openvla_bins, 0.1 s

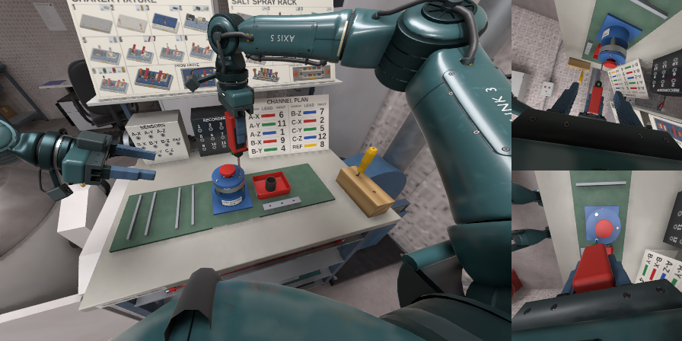R -50 -98 459, 0 74 67, -44 -60 67, 42. L -241 -13 385, 79 14 60, -40 -61 68, 64. Base. Head -15 42. Camera 520, 0 -74 -67

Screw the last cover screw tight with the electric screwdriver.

128 123 123 128 128 128 74 128 128 128 128 128 128 148 128 128 128 128 128
